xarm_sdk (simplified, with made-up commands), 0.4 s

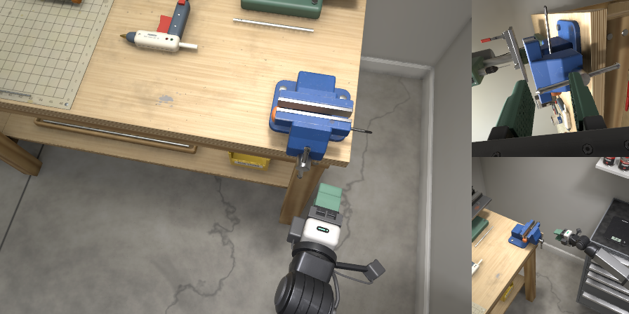R 549 -895 118, 59 -76 -28, -20 20 -96, 40. Camera 473 -677 790, 32 -18 -93, -55 -83 -3
arm.set_servo_cartesian([549.4, -894.6, 117.7, -106.0, -2.1, -141.8])
arm.set_gripper_position(360)

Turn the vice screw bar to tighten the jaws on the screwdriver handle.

arm.set_servo_cartesian([545.4, -892.2, 119.9, -106.1, -2.0, -141.8])
arm.set_gripper_position(847)
